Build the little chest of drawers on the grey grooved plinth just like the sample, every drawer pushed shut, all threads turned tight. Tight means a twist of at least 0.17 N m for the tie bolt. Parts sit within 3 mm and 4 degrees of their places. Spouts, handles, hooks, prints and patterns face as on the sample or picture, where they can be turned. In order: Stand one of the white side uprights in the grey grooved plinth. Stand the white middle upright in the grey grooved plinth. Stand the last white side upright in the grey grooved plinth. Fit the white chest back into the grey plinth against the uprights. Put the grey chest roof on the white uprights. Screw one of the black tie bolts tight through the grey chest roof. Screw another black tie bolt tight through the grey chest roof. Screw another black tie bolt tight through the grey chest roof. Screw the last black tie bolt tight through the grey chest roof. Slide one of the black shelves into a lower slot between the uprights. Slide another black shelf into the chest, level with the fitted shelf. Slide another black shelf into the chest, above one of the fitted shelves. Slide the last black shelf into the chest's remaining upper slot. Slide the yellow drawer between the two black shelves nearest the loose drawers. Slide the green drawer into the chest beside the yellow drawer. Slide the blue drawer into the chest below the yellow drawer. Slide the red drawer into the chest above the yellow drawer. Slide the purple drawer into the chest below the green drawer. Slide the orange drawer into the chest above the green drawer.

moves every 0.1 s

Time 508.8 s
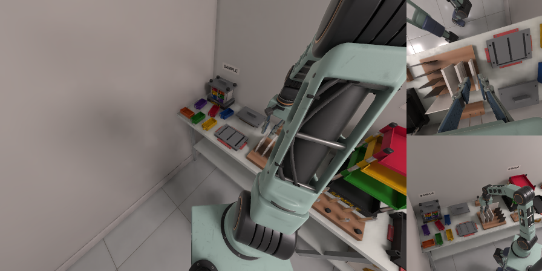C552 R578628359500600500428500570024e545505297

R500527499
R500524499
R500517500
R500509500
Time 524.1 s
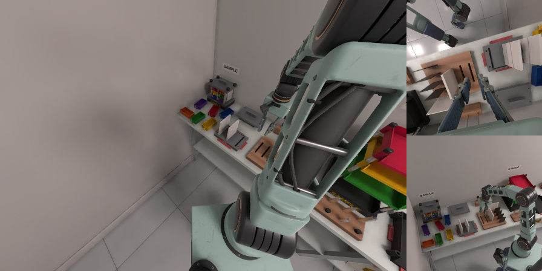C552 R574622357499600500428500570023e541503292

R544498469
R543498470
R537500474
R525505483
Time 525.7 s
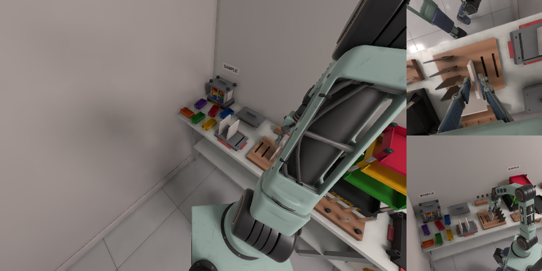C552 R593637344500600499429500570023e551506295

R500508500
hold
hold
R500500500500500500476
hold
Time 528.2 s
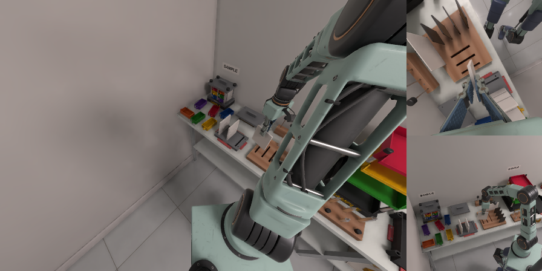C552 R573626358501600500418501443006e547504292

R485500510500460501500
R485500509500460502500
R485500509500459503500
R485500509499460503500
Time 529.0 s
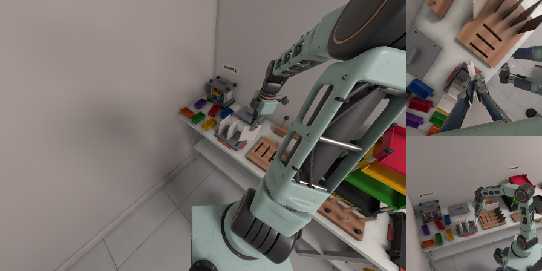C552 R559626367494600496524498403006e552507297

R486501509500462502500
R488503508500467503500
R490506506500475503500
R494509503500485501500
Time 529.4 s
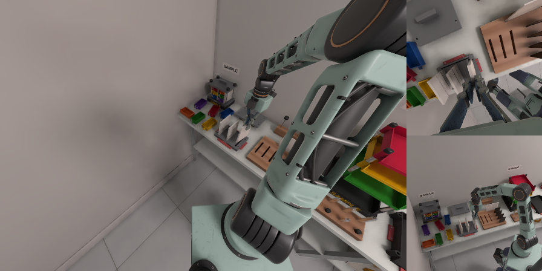C552 R554628370493600493567500426006e555510301

R498511501500493500500
R499508500
R500503500
hold
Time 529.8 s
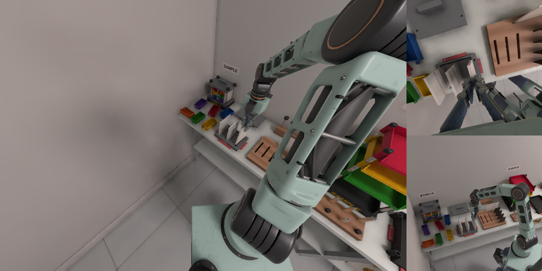C552 R554631370493600493572500430006e556511303

hold
hold
R499504501
R498508502501499500500
R498509502
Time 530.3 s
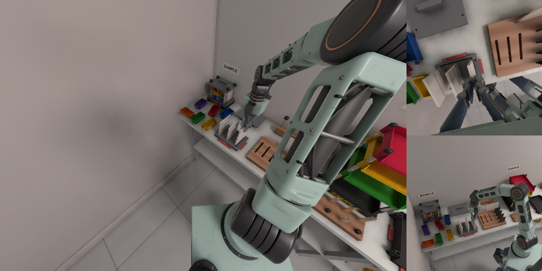C552 R553633371493600494572500431006e556512304

R500506500
hold
R503501498
R504501498
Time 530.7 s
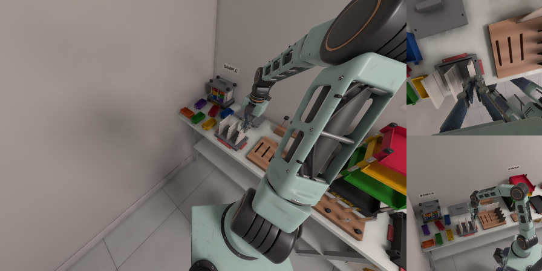C552 R554634371494600494572501431006e557512304

R504502499
R502502500500500499500
R500504500501501497500
R496506498503501495500
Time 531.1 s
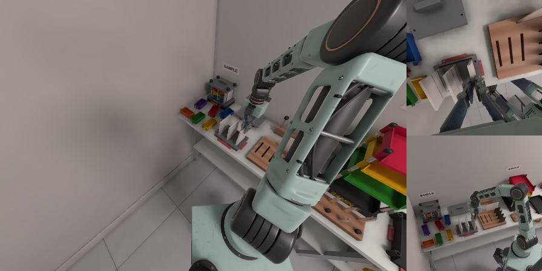C552 R554636370495600496572501431006e557512304

R494507496505500494500
R496504497504500496500
hold
hold
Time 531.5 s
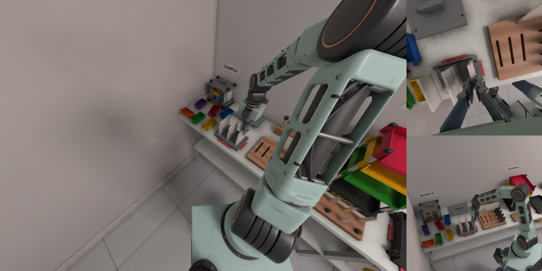C552 R552637369499600500572500431006e553510302

hold
R499501500501500499518
hold
R500501500500500500500
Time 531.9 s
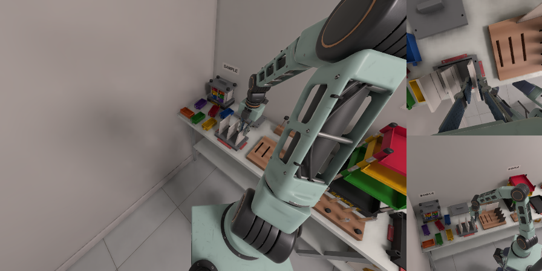C552 R552638369500600500572500431022e553510303

hold
hold
hold
hold
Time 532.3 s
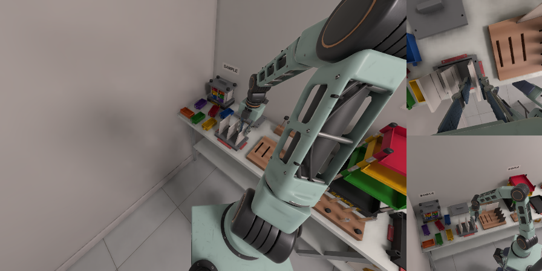C552 R552638369500600500572500431024e553510303

R500492500500500500494
R500482499
R502468499500501500500
R507461497500505500500
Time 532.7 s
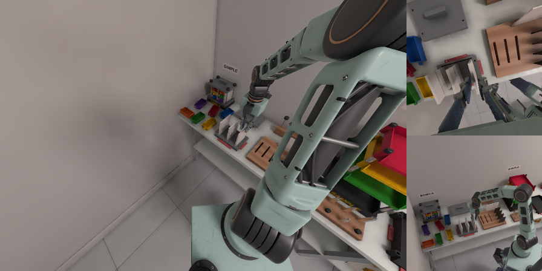C552 R553628369500600500571500430018e552507298

R522471492500515500500
R538489486500525500500
R548499483499530501500
R549500483499531500500
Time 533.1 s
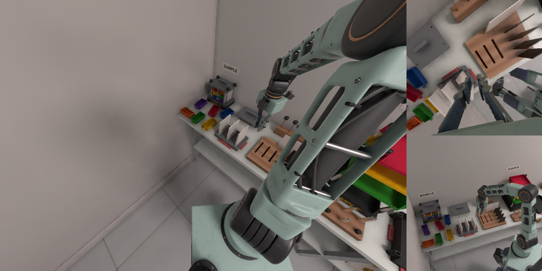C552 R569622363499600500541500409018e552505292

R549500483500531500500
R549501482500532500500
R549500482500532499500
R549500483500532499500
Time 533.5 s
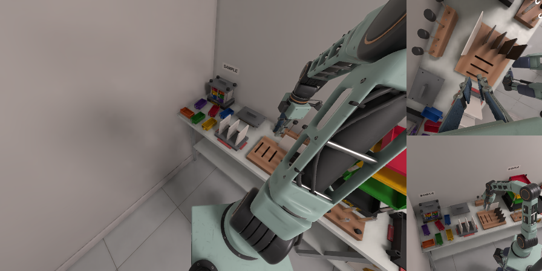C552 R590622356500600500494500400018e556505290

R549500483500532499500
R549500483500531500500
R547500483500530500500
R544500484500528499500
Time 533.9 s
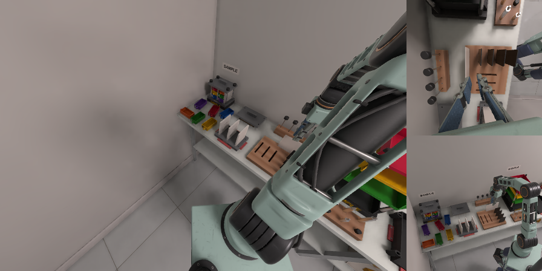C552 R611623349499600500450500413018e562507290

R537500487500524499500
R529501490500519499500
R517505494500512500500
R508508497500505500500
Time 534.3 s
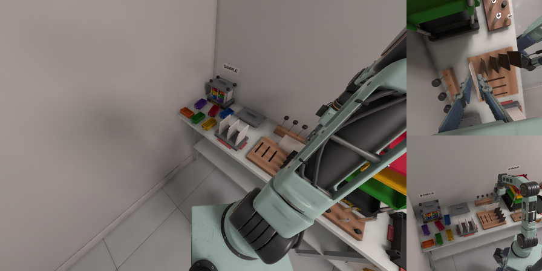C552 R622624345499600500430500428018e567510292

R503506500
hold
hold
hold
hold
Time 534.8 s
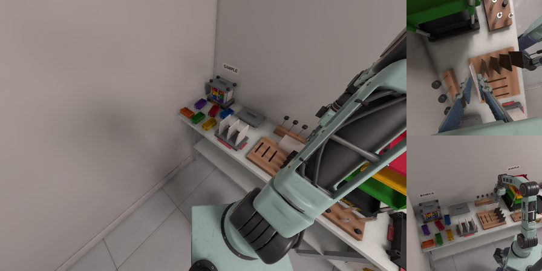C552 R622625345500600500430500428018e567510292

R500507501
R501515501499500499500
R501521501
R500523501
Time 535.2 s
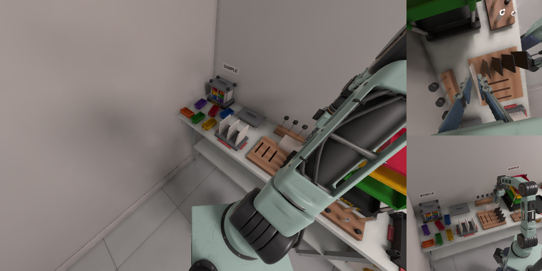C552 R622630346500600499430500428018e569512295

R500520499
R500515499
R501507500
hold
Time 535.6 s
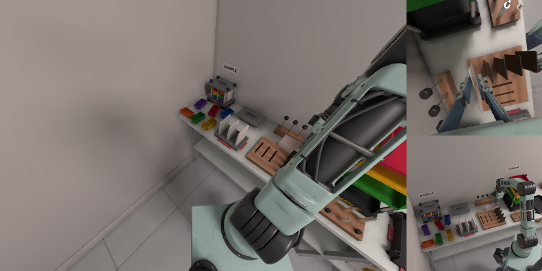C552 R622637345500600499430500428018e571514297

R500500500
hold
R500500500500500500482
hold
hold
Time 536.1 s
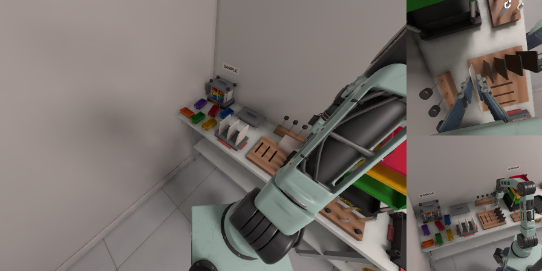C552 R622637345501600499430500428008e571514297

hold
hold
hold
R500498500
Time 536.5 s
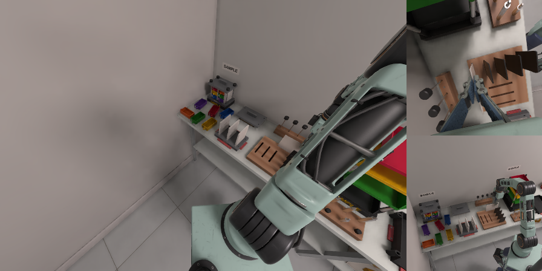C552 R622637345500600499430500428002e571514297

R500491500
R499482501
R496472503
R491467508
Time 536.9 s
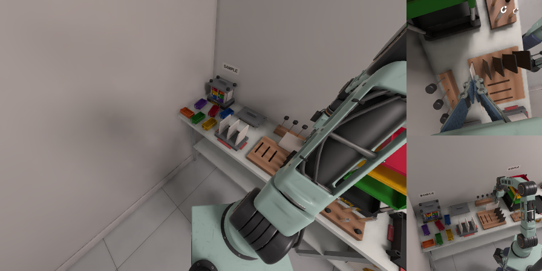C552 R622630346501600499430500428001e568512294

R478477518501500501500
R466492528
R460500534501500501500
R459501535501500502500
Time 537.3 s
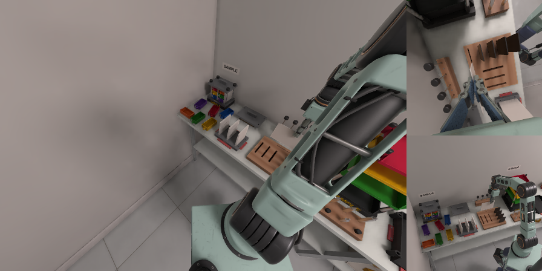C552 R609624356500600500430500428001e562510296

R460501534502500502500
R460500533
R459500534502500501500
R460500534
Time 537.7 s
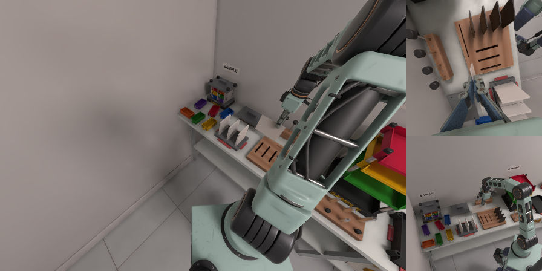C552 R592624371498600502430500428001e558511301

R460501534502500502500
R460500533
R459500532
R460500529502500501500
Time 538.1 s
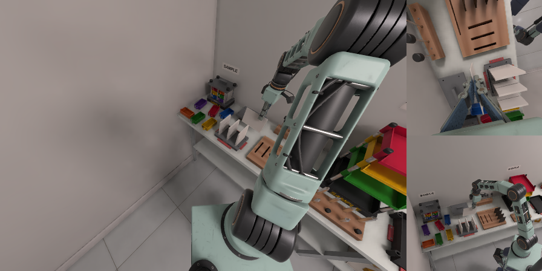C552 R574624385497600503430500428001e553514309

R462502515
R466503499
R472505487501500501500
R479507483
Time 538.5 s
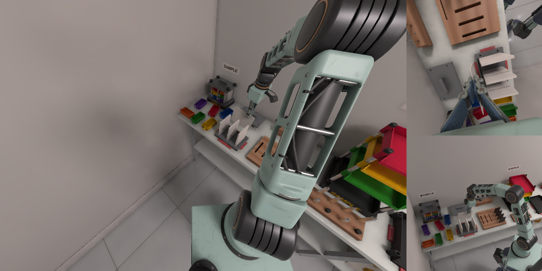C552 R559626387496600505430501428001e548512308

R489510488
R496511496
R500508500
hold
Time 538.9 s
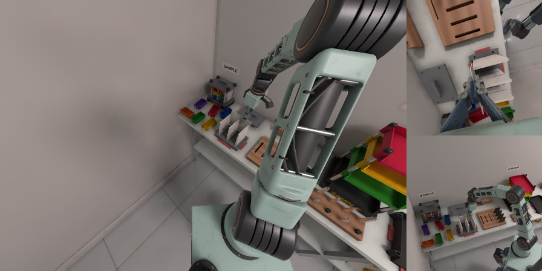C552 R556630384496600505430500428001e547512308

hold
hold
hold
R500504499499499500500
R499508498498499500500
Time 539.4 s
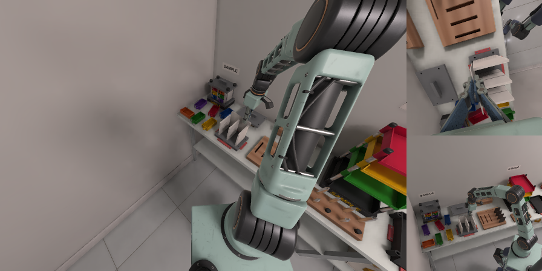C552 R556631383496600504431500428001e547512308

R499509499
R500505500
R501503500
R503502501
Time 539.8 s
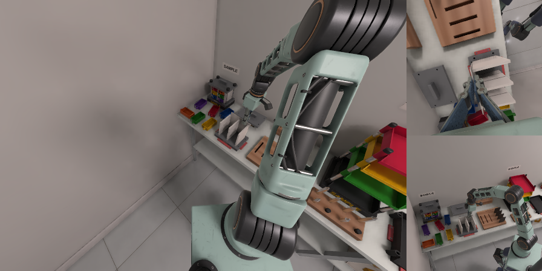C552 R556633384496600503431499428001e548513310

R504503502
R504502501
R502501500500500499500
R500502500500500498500
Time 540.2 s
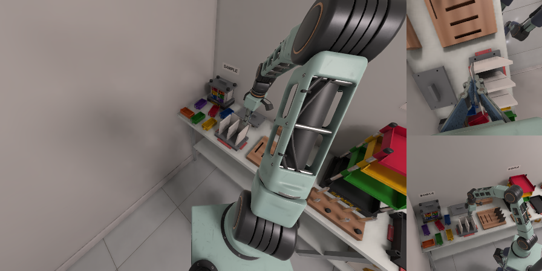C552 R557634384495600502431498428001e548514311

R498504502497500497500
R497505505495500497500
R499505505494500499500
R501503504496500502500
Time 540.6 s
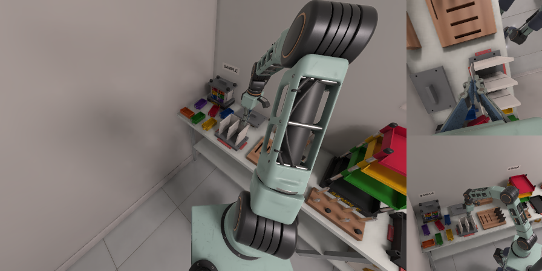C552 R557636385497600495431495428001e547517316

R502502502498500503500
hold
hold
hold
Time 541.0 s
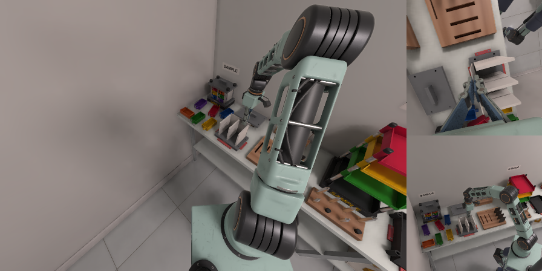C552 R557636386496600494431492428001e548519317

R499502500500500500512
hold
hold
hold
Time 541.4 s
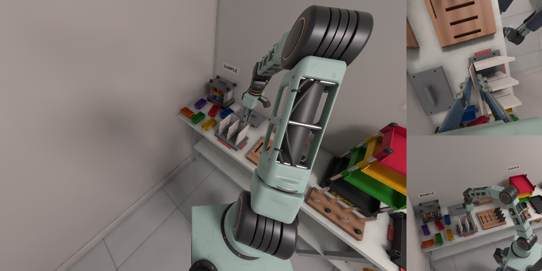C552 R557637386496600494431492428018e548519317

R500499499
hold
hold
hold
R500493501500500500514
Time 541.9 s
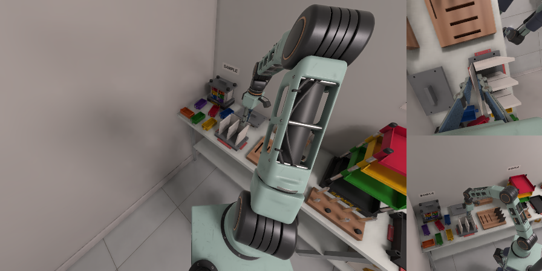C552 R557636385496600494431492428018e548519317

R501484502
R504474507
R509470513501500499500
R516481525
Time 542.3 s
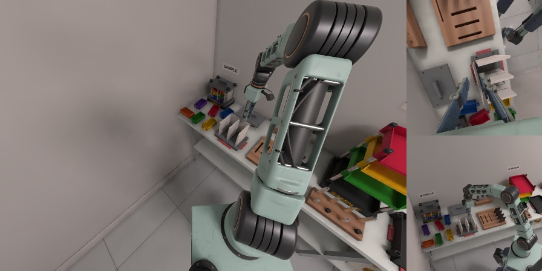C552 R559627389496600495431493428032e548517315

R522498535501500498500
R526509540502500498500
R526509540503500498500
R526510538
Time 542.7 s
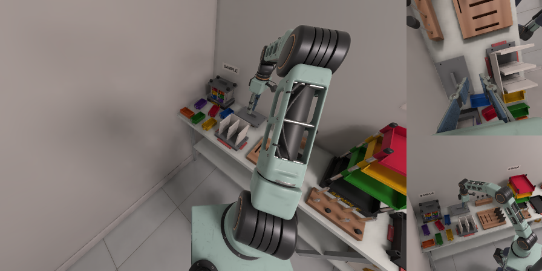C552 R569627405498600497431497428032e552528326

R524513535502501498500
R521518529
R516519521502500499500
R511517513
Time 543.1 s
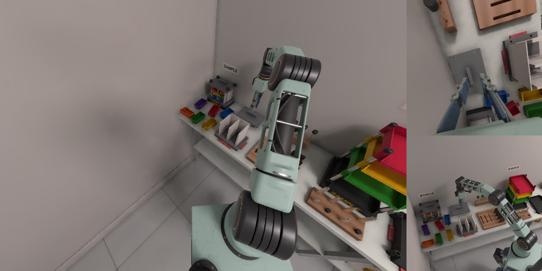C552 R578634417500600498430498428032e556543336

R507512508
R503506504
hold
hold
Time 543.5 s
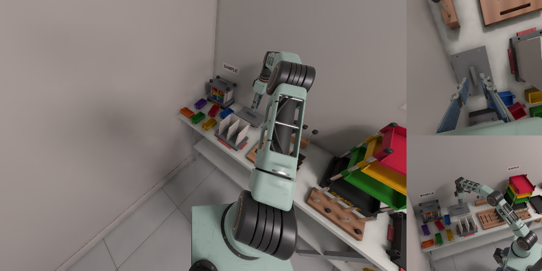C552 R580637419500600499430499428032e557547337

hold
hold
R500507501
R500515502501500500500
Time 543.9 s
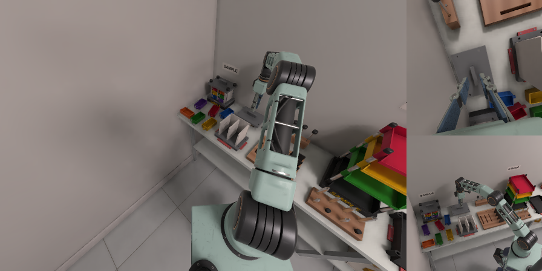C552 R580638420500600499430500428032e557548338

R499522502
R499523501
R500521500
R500516500
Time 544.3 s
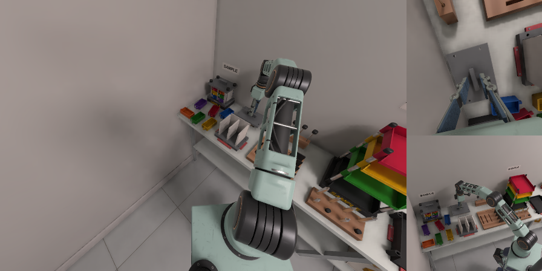C552 R579648420500600500430500428032e558551339

hold
R500502500
hold
hold
